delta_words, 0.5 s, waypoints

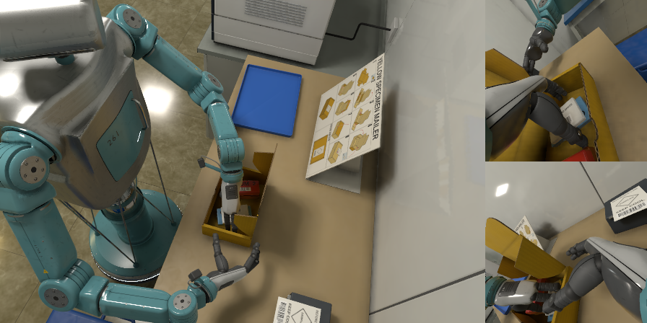R 46 883 302, 10 17 98, 96 24 -14, 96, tips 15 -12 123, 22 106 124, 4 106 126. L 24 959 419, 1 100 0, -15 0 99, 92, tips 15 7 125, 21 -100 126, 4 -100 126. Base. Camera 1843, 6 84 54, 100 -7 0

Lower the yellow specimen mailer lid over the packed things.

R right 0t500500500i500500500m500500500 L left 2 up 19 open 2t500502500i500500500m500498500
